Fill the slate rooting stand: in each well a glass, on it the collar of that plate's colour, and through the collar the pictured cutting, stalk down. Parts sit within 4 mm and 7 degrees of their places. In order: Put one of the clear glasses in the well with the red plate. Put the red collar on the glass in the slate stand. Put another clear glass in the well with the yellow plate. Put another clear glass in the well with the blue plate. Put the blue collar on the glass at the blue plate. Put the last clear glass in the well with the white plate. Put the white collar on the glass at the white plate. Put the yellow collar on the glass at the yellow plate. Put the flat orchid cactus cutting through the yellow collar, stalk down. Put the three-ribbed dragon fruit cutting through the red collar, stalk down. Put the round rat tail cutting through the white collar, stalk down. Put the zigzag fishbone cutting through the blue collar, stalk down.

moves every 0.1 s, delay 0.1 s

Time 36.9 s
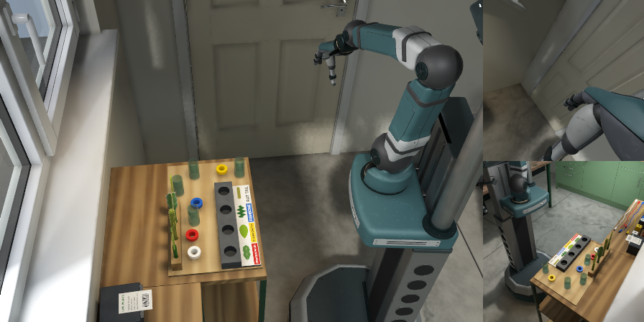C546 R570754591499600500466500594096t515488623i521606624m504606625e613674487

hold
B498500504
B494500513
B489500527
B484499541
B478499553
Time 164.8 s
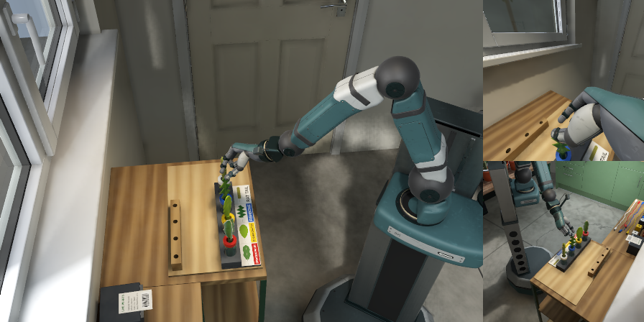C546 R490786508440572464452504587005t515532624i516561626m506543574e591681486

hold
Rt500489500i500511500
Rt500486500i500514500
hold
hold
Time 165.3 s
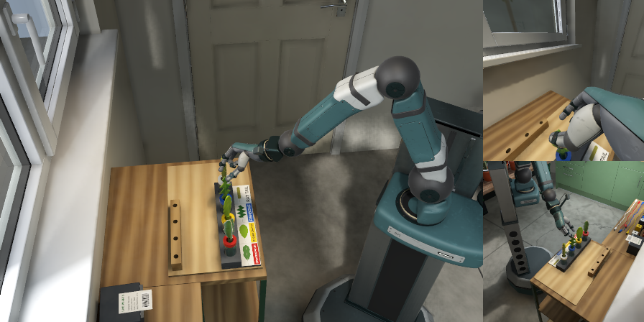C546 R490786508440572464452504587020t515522625i516572626m506543574e591681486

hold
hold
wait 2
R500501499500500501500
R501503499500500504500
R501505499500500504500
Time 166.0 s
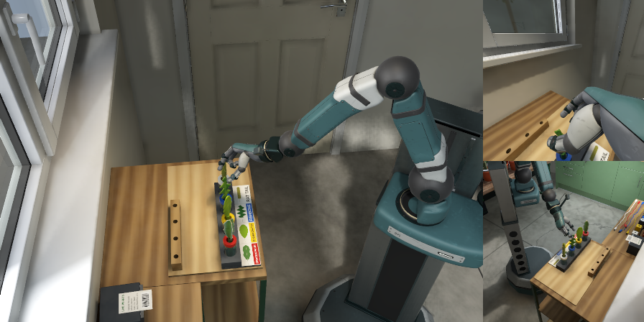C546 R490786508439571464452503587026t515518624i516575626m506543574e591681486

R500505499500500503500
R500505499500500502500
R501506500500500502500
R501506500500500502500
R500506500
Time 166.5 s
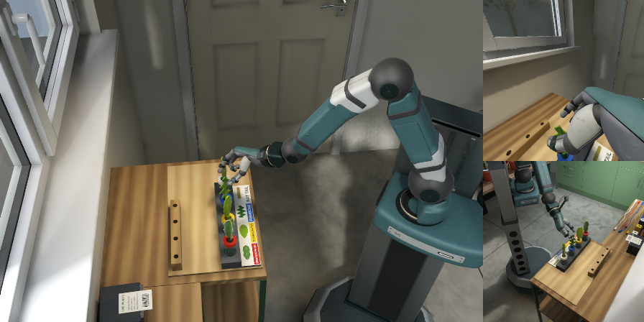C546 R490789508436568465452500588026t515518624i516575626m506543574e588683487

R500506500
R500506500
R500506500
R500505500
R500505500
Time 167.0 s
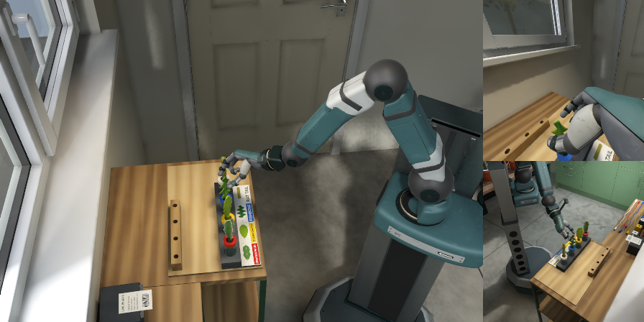C546 R490792508435568465452500588026t515518624i516575626m506543574e585685488

R500506500
R500506500
R500506500
R500505500
R500505500
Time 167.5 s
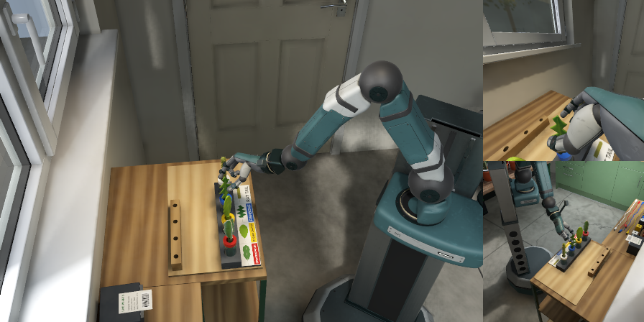C546 R490795508435568465452500588026t515518624i516575626m506543574e583686489

R500505500
R500504500
hold
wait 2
Rt500506500i500493500
hold
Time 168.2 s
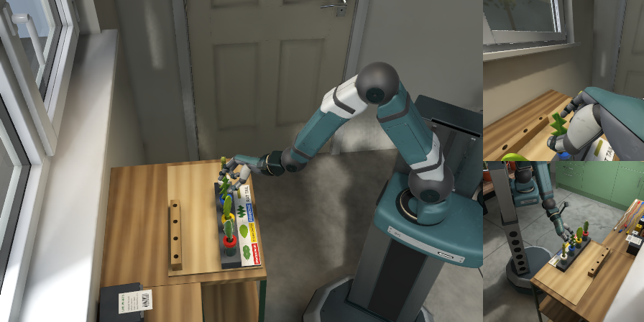C546 R490797507435568465452500588026t515518624i516575626m506543574e581687489

hold
Rt500505500i500493500
Rt500504500i500493500
Rt500504500i500493500
Rt499505500i500493500
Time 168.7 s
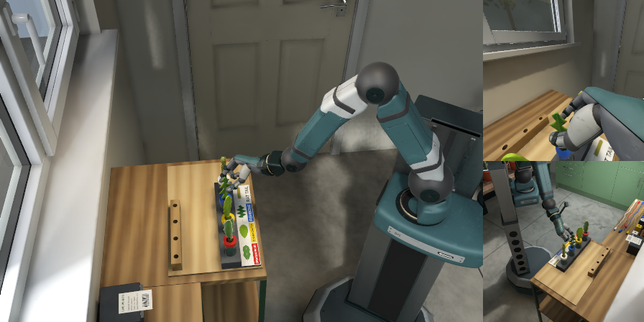C546 R490797507435568465452500588014t516526625i516565626m506543574e581687489

Rt499505500i500493500
Rt500505500i501493500
Rt500505500i501492499
Rt500505500i501493499
Rt500505500
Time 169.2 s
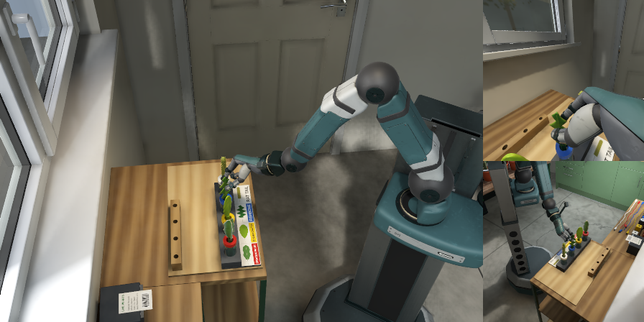C546 R490797507435568465452500588002t515532625i516555626m506543574e581687489

Rt500505500
Rt500505500
R500498500t500502499i500498499
R500494501t500505498i501493498m500500498
R501490501t500506497i501492497m500500497
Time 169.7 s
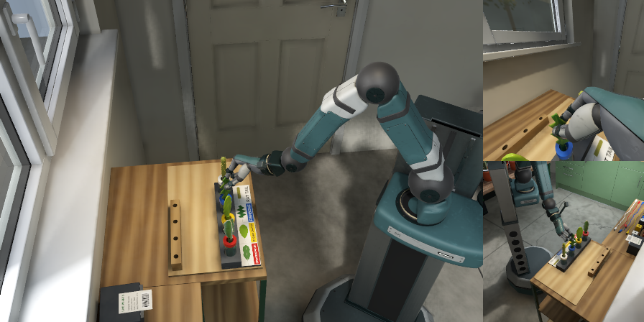C546 R490797507435568465452500588000t515537625i517552626m506543574e582687489

R501488501500500500500m500500497
R500486501t501506498m500500497
R499483501i501494498m500500497
R500480501m500500497
R500478500
